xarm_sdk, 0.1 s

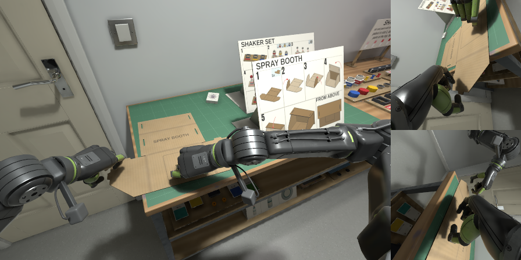R 405 -92 15, 57 2 -82, -1 100 1, 18, tips 17 24 106, 17 70 108, 6 44 74, -10 40 66, -21 39 60. L 451 139 19, 34 11 -93, -58 80 -12, 18, tips 17 -24 107, 17 -70 108, 7 -43 75, -10 -40 66, -21 -39 59. Base. Head -16 41. Camera 102 -24 441, 72 -21 -66, -28 -96 0
right.set_servo_cartesian([404.6, -92.3, 14.6, 179.0, 35.0, 179.9])
right.set_gripper_position(157)
right.move_thumb(16.9, 24.1, 106.5)
right.move_index(17.1, 70.0, 107.7)
right.move_middle(6.2, 43.6, 74.5)
right.move_ring(-9.7, 40.0, 66.5)
right.move_little(-21.1, 39.3, 59.9)
left.set_servo_cartesian([451.5, 139.0, 19.4, -172.9, 19.9, -141.5])
left.set_gripper_position(157)
left.move_thumb(16.6, -24.0, 106.5)
left.move_index(16.9, -69.8, 107.5)
left.move_middle(6.5, -43.5, 74.7)
left.move_ring(-9.9, -40.0, 66.2)
left.move_little(-21.5, -39.1, 59.5)
base.move(0.0, 0.0, 0.0)
head.move(-16.2, 40.9)

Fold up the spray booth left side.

right.set_servo_cartesian([405.2, -93.3, 13.5, 179.0, 35.0, 179.9])
right.move_thumb(16.9, 23.5, 106.3)
right.move_index(17.1, 70.6, 108.1)
right.move_middle(6.2, 43.6, 74.6)
right.move_ring(-9.7, 40.0, 66.6)
right.move_little(-21.0, 39.3, 59.3)
left.set_servo_cartesian([451.1, 138.2, 19.3, -172.9, 19.9, -141.5])
left.set_gripper_position(158)
left.move_thumb(16.2, -23.8, 106.2)
left.move_index(16.1, -69.8, 107.5)
left.move_middle(6.6, -43.5, 74.8)
left.move_ring(-10.0, -40.0, 65.6)
left.move_little(-20.9, -39.1, 59.9)
head.move(-16.1, 40.9)
